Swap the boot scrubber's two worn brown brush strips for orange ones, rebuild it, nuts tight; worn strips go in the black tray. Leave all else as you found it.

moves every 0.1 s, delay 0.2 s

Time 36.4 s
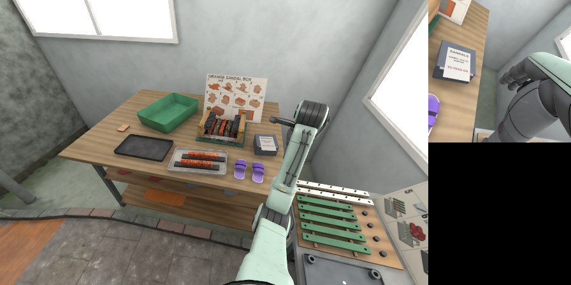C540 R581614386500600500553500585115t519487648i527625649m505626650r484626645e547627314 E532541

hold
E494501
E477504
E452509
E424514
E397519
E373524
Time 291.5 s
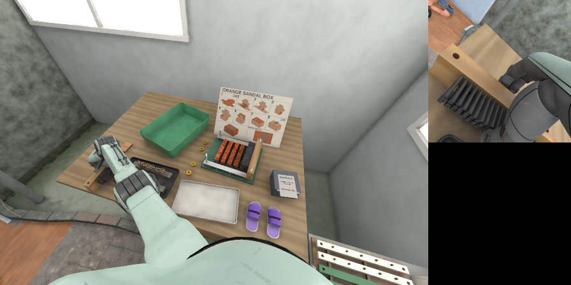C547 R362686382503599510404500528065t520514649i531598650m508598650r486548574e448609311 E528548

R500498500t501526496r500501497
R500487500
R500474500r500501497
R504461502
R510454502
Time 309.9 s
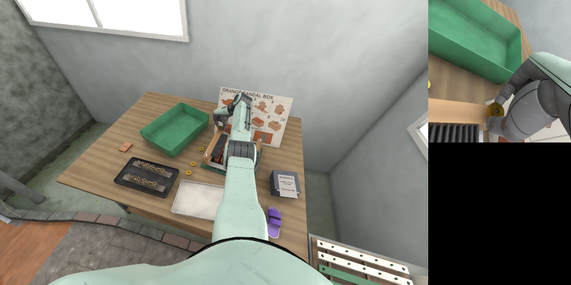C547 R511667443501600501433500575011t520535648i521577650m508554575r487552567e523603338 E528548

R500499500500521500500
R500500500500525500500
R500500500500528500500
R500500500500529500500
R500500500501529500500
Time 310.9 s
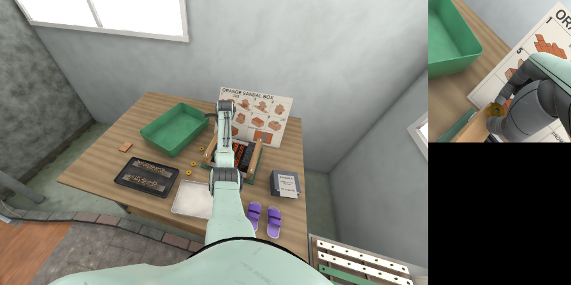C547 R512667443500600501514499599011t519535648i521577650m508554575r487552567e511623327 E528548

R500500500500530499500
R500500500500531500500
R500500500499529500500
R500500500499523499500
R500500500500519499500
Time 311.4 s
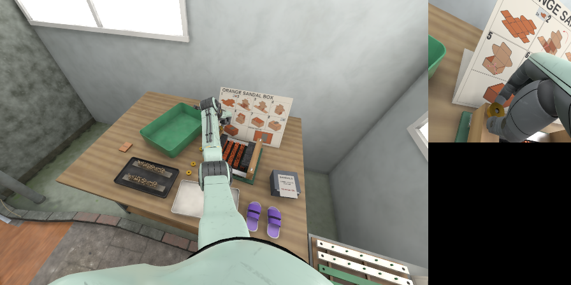C547 R512667443499600501570500571011t519535648i521577650m508554575r487552567e501614333 E528548

R500500499500516500500
R500500500499509500500t504515496
hold
hold
hold
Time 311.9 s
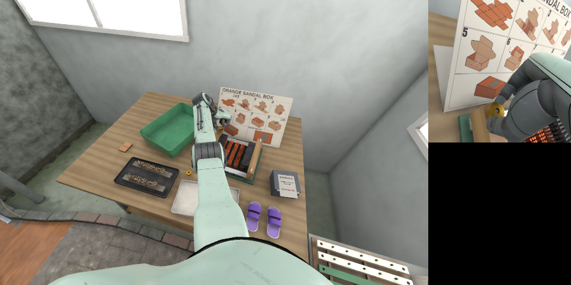C547 R512667443500600501587500549011t519535648i521576650m508554575r487552567e498603338 E528548

Rt502510498i501491498
Rt500502500i500498500
Rt500499500i500501500
hold
Rt500499500i500501500
Rt500499500i500501500
Rt500496500i499503500
Ri499503500
R500500500m500499502r500499502
Rm500499507r500498506
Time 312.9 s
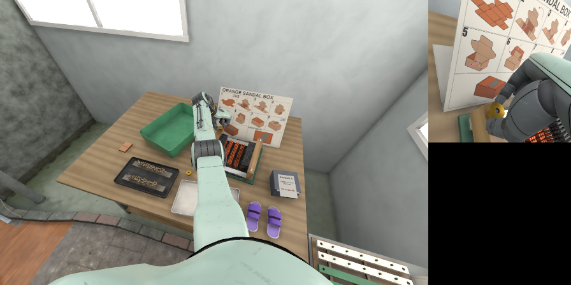C547 R511667443500600500587500549016t519532649i520580650m508554575r487552567e498602339 E528548

Ri500501500
Rm500499506r500499506
R500500500500498500500m500500503r500499506
R500500500500491500500m500500503r500499506
R500500499500485500500m500500503r500499504
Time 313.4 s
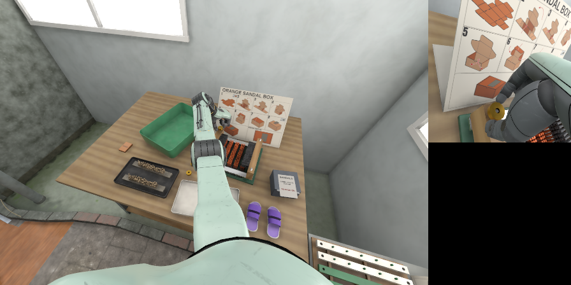C547 R511667443500600500587500550019t519530649i520583650m508553583r487550574e498603338 E528548

R500500499500482500500r500499502
R500500500501483500500m500500503
R501500501501490500500
R502500502500497500500m500500503
R503500503
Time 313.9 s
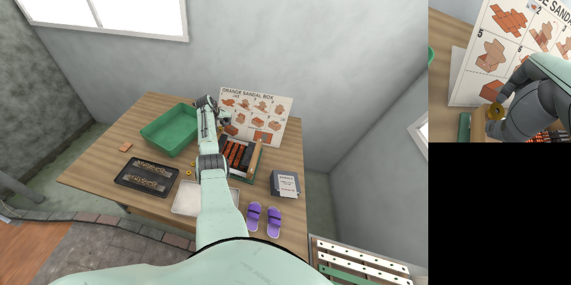C547 R511667443501600500571499570019t519530649i520583650m508552586r487549579e501614332 E528548

R502500506500498500500
R497500514500491500500
R496500522500485500500t501502500
R503499524500483500500t502504500
R512499520501483500500t501507499
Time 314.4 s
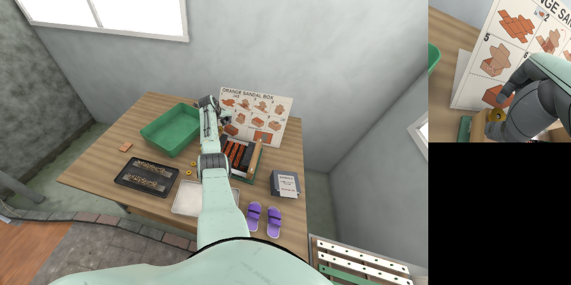C547 R511667446501600500565499576022t518526649i520583650m508552589r487548579e502611335 E528548

R521500508501483501500t499508499
R522500496500483501500t496507499
R515501485500484500500t494502499
R503501479501484500500t494498500
R489501480501483500500t497496500
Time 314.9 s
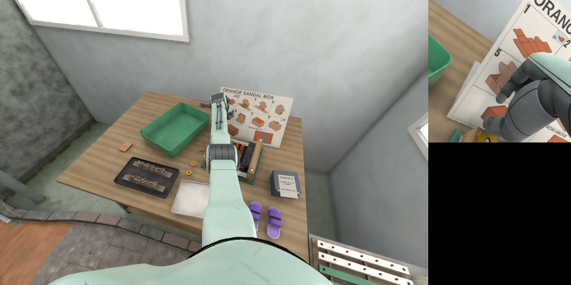C547 R518667452501600500535500594014t522535648i520583650m508552589r487548579e511611335 E528548

R480502484500483500500t499494501
R476501493499489501500t502494501
R475501503499496501500t506495501
R481500514t507499501
R489500522t507504500
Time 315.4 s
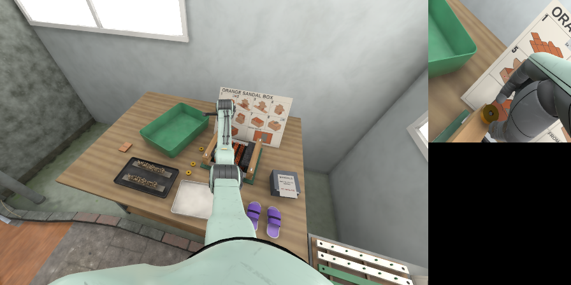C547 R512667445501600501510499599020t513529648i520583650m508552589r487548579e511621329 E528548

R503499523t505507500
R516500518t502508499
R524500506
R527499494t496503500
R519501483t494499500
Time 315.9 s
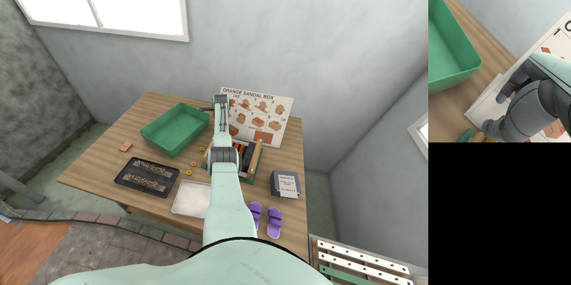C547 R510667454500600500509500600020t525529649i520583650m508552589r487548579e511606337 E528548

R507503476t493496501
R493503477t495492501
R483502482t498490502
R477502492t501491501
R475502504t505494501
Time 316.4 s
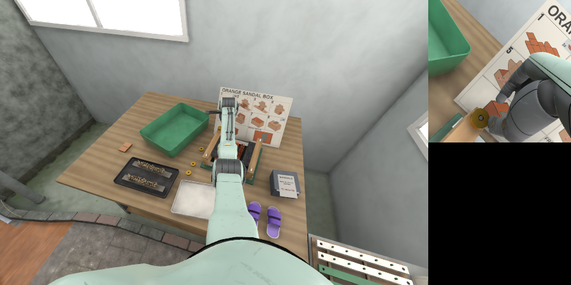C547 R515667446500600501510499600014t515534648i520583650m508552589r487548579e512620329 E528548

R482501515t507499500
R491501522t507504500
R505500522t505507500
R518499516t502508499
R525499504t499506499
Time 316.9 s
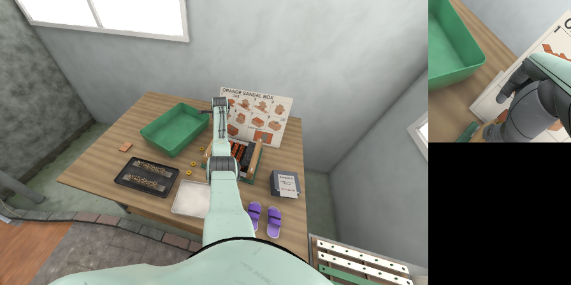C547 R507668452500600500509500600025t521523649i520583650m508552589r487548579e510609336 E528548

R526500491t495504499
R518501481t493500500
R506503476t493496501
R492503477t495493502
R481502483t498492502
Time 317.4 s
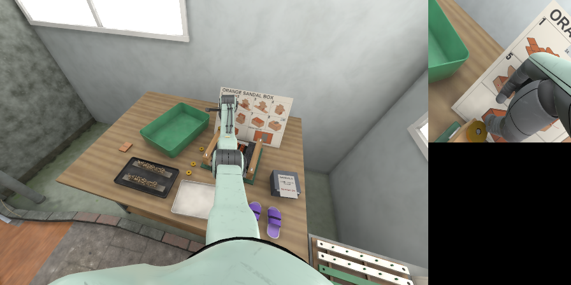C547 R517667450500600501510499600012t520537647i520583650m508552589r487548579e514616332 E528548

R476502494t501492502
R475503506t505494501
R482502517t508499500
R490500523t508505499
R504499521t505508499
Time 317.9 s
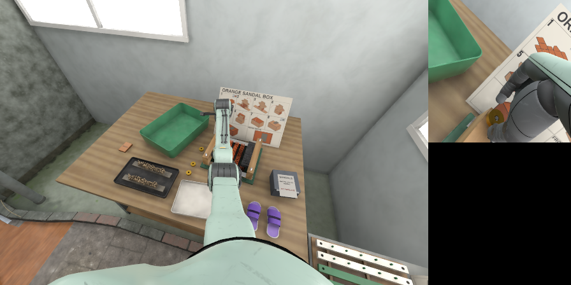C547 R508668447500600501509499600027t515521650i520583650m508552589r487548579e509616332 E528548

R516500516t502507499
R522500508t499504500
R525500496
R522501485t497500500
R510501479
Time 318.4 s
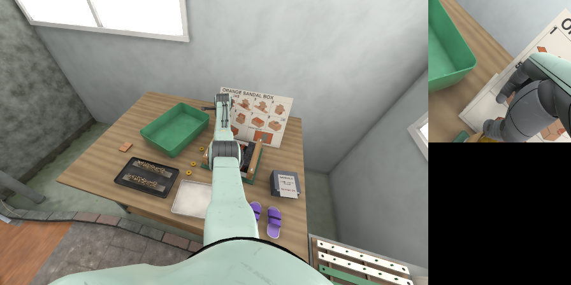C547 R513667455500600500509500600019t521530649i520583650m508552589r487548579e513605338 E528548

R495501476
R485501480
R479501487
R476501499t504498501
R478502510t506500501
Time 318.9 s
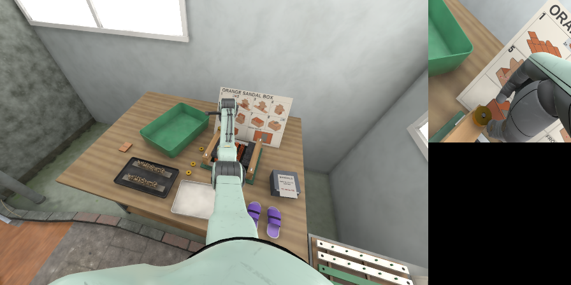C547 R514667446500600501510499600019t515530648i520583650m508552589r487548579e512621329 E528548

R485500519t507503500
R492500524t506508499
R498499517t502508499
Rt499504499
R501500499t498500500
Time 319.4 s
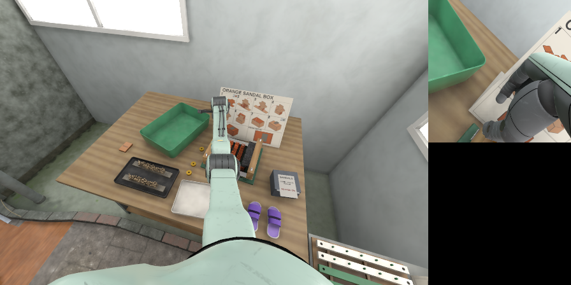C547 R507668452500600500509500600020t522529649i520583650m508552589r487548579e509609336 E528548

R501500499t497499500
hold
R500501502
R497500502
R494499493500494500500
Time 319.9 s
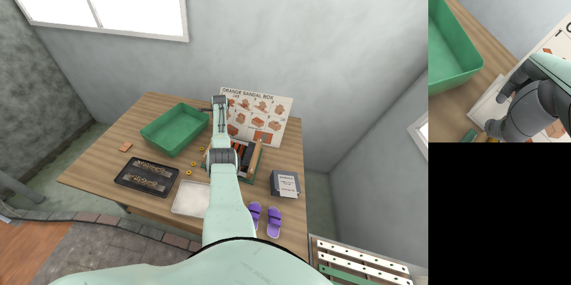C547 R507667453500600501509499600018t520530649i520583650m508552589r487548579e509609336 E528548

R491499482500486500500
R495501477500479500500
R503500479500474500500
R509500481499471500500
R510500487500473501500
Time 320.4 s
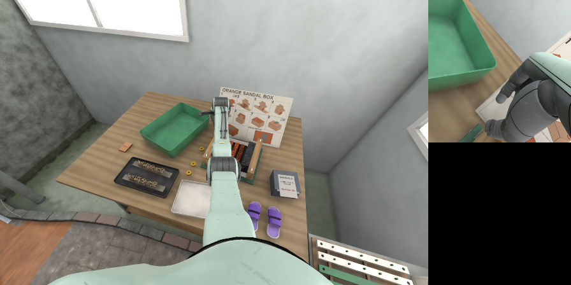C547 R504668446501600501486499599018t520530649i520583650m508552589r487548579e512618330 E528548

R510500495501477502500
R510500500501479501500
R510500502501480501500
R509500502501483502500
R506500501500490501500
